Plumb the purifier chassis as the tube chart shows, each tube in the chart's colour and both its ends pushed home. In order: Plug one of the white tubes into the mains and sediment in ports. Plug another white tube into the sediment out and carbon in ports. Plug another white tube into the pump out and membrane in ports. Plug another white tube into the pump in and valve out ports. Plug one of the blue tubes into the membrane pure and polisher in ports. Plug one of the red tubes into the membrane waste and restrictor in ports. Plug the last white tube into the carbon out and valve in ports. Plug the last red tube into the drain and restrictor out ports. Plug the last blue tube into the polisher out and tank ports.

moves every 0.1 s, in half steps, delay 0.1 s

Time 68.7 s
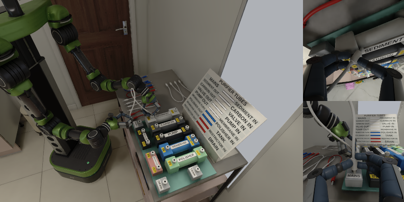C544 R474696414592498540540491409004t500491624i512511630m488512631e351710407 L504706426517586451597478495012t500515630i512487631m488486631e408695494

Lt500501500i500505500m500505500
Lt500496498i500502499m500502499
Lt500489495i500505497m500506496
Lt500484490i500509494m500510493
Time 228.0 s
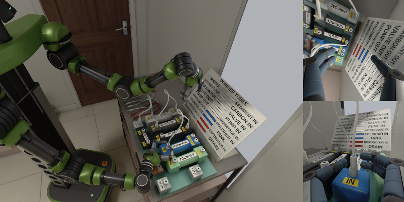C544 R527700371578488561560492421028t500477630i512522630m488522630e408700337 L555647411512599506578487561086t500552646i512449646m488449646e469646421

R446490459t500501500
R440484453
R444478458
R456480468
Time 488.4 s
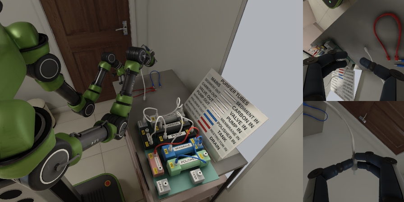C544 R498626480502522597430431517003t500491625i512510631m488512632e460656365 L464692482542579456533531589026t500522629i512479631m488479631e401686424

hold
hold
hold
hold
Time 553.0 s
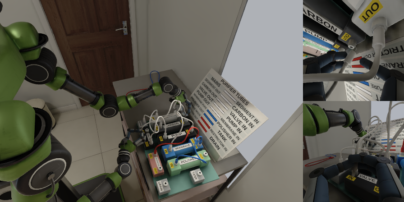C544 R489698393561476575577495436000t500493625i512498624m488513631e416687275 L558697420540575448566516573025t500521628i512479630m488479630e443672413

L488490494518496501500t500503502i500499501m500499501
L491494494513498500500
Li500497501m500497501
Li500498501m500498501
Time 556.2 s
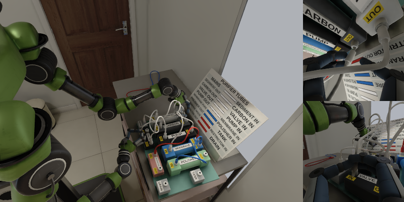C544 R489698393561476575577495436000t500493625i512498624m488513631e416687275 L556696418540581458564508576026t500522629i512479630m488479630e442673409

hold
Lt500496500i500504500m500504500
Lt500495500i500505500
Lt500495500i500505500m500504500
Lt500495500i500505500m500505500
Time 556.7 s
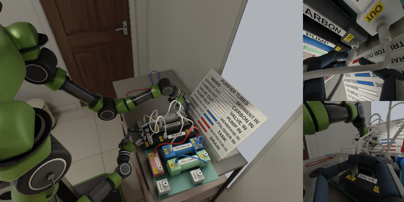C544 R489698393561476575577495436000t500493625i512498624m488513631e416687275 L556696418540581458564508576019t500518629i512482631m488482630e442674409

Rt500518486i500493495 Lt500495500i500505500
Lt500495500i500505500m500504500
Lt500495500i500505500m500505500
Lt500495500i500505500
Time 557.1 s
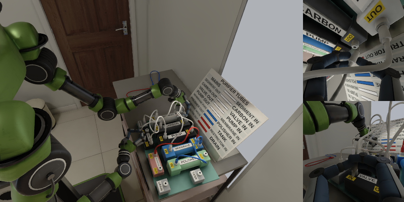C544 R489698393561476575577495436000t500493625i512498625m488513631e416687275 L556696418540581458564508576008t500512629i512488631m488487630e442674409

Lt500499500i500501500m500505500
Lt500501500m500505500
Li500498500m500505500
Li500499500m500505500
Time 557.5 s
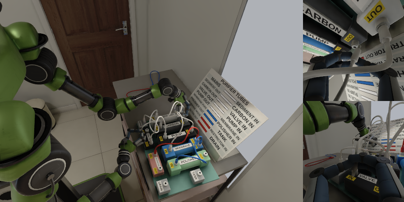C544 R489698393561476575577495436000t500493625i512498625m488513631e416687275 L556696418540581458564508576002t500511629i512489631m488493630e442674409

Lm500505500
Lm500505500
Lt500497498i500503498m500501499
Lt500490494i500508496m500504496
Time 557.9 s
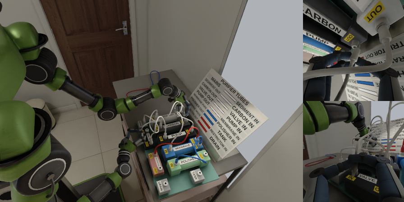C544 R489698393561476575577495436000t500493625i512498625m488513631e416687275 L556696418540581458564508576001t500511629i512489631m488498630e442674409

Lt500486490i500512493m500508493
Lt500487491i500511494m500509494
Lt500490494i500507497m500509495
Li500506498
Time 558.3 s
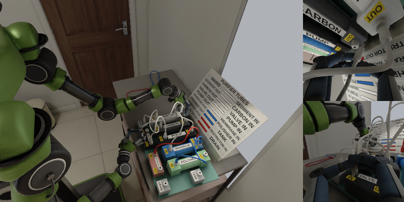C544 R489698393561476575577495436000t500493625i512498625m488513631e416687275 L556696418540581458564508576000t500503624i512497626m488500628e442674409

Lm500509495
Lt500491495i500507497m500510495
hold
Lt500491494
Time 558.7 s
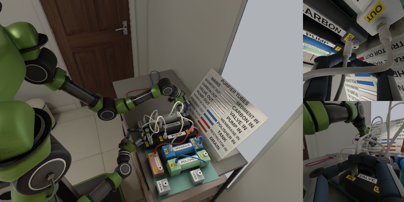C544 R489698393561476575577495436000t500493625i512498625m488513631e416687275 L556696418540581458564507576000t500502625i512497628m488500629e442674409

Lt500490493i500507496m500511494
hold
hold
Li500508496
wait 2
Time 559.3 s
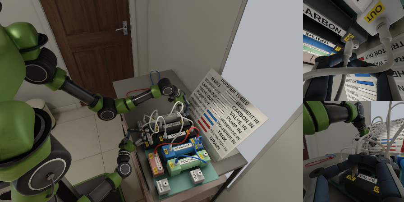C544 R489698393561476575577495436000t500493625i512498625m488513631e416687275 L556696418540581458564507576000t500502625i512498628m488501629e442674409

hold
Lt500490493
hold
hold
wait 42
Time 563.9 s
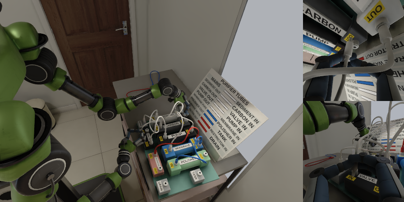C544 R489698393561476575577495436000t500493625i512498625m488513631e416687275 L556696418540581458564508576000t500502626i512498628m488501629e442674409

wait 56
Lt500499498i500500499m500500498
Lt500513503i500487502m500485501
Lt500522504i500479503m500481501
Lt500521504i500479502m500476501
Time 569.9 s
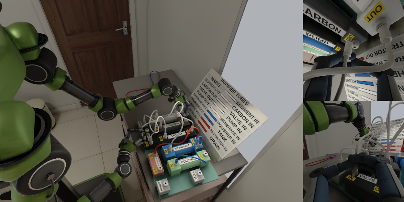C544 R489698393561476575577495436000t500493625i512498625m488513631e416687275 L556696418540581458564508576000t500505626i512495629m488498629e442674409

Li500483501m500484501
Li500489499m500492500
Lt500501500m500498500
hold
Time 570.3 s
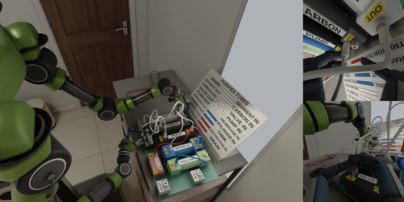C544 R489698393561476575577495436000t500493625i512498625m488513631e416687275 L556696418540581458564508576034t500525630i512472630m488476630e442674409

Li500499500
L497498500498500501500i500501500
L492498493495500504500i500503501
L486498488492500506500i500504501
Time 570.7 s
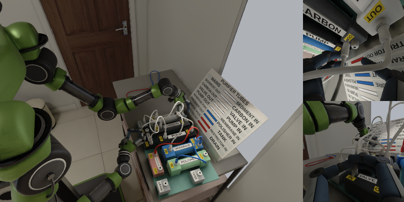C544 R489698393561476575577495436000t500493625i512498625m488513631e416687275 L556696418540581458564508576035t500525630i512471630m488476630e442673409

L483498483488500507500i500504501
L481498481486500508500i500503500
L481498481484498509500i500503500
L481498481486498511500
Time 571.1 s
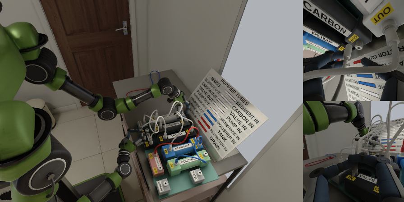C544 R489698393561476575577495436000t500493625i512498625m488513631e416687275 L554696415537580452564515575032t500525630i512475631m488476630e442674410

L483498483487498510500
L484498485489500508500
L486498488
hold
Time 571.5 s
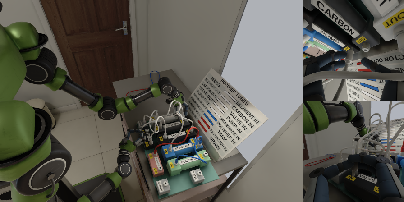C544 R489698393561476575577495436000t500493625i512498625m488513631e416687275 L552696413533578447563524574031t500525630i512477631m488476630e442673410

L494498495498500501500
hold
Li500499500
hold
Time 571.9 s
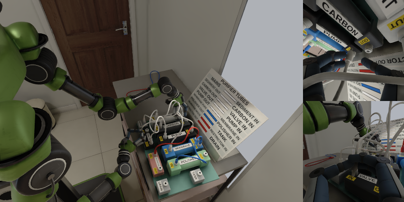C544 R489698393561476575577495436000t500493625i512498625m488513631e416687275 L551696412532578446563526574031t500525630i512477631m488476630e442673410

hold
hold
L496498498t500495500i500505500m500505501
L495496496m500505500
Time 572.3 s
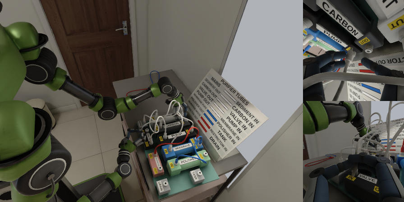C544 R489698393561476575577495436000t500493625i512498625m488513631e416687275 L551696412532578446563526574031t500525630i512476631m488476630e442673410

L492496493t500495500i500505500m500505500
L492496493t500495500i500505500m500505500
L492496493t500495500i500505500m500505500
L491496494t500495500i500505500m500505500
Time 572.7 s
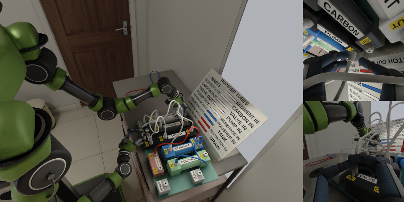C544 R489698393561476575577495436000t500493625i512498625m488513631e416687275 L550695411532578446563526574018t500518630i512483631m488482631e441674409

Lt500495500i500505500m500505500
L492498496t500495500i500505500m500505500
L495498496t500495500i500505500m500505500
Lt500500499i500500499m500505500
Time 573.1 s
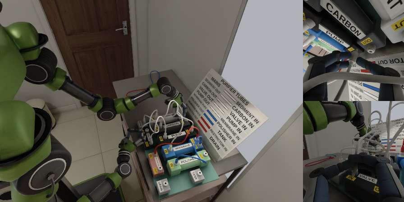C544 R489698393561476575577495436000t500493625i512498625m488513631e416687275 L550695411532578446563526574008t500513630i512488631m488488631e441674409

Lt500501499m500505500
Li500500499m500505500
Lm500505500
Lm500505500
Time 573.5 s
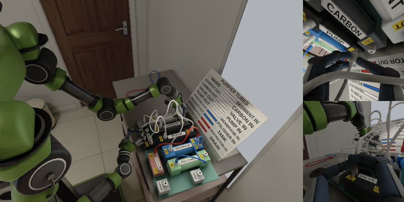C544 R489698393561476575577495436000t500493625i512498625m488513631e416687275 L549695410532578446563526574006t500514630i512487631m488494631e441674409

Lm500501500
Lt500493496i500505497m500504497
Lt500487492i500510495m500508494
Lt500484489i500513493m500510492
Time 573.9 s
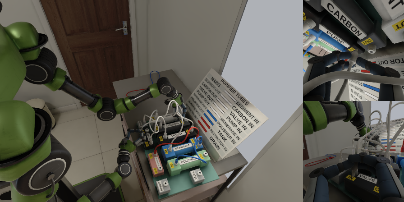C544 R489698393561476575577495436000t500493625i512498625m488513631e416687275 L549695410532578446563526574001t500512628i512488630m488498630e441674409

hold
Lm500506496
Lt500488492i500514493
hold
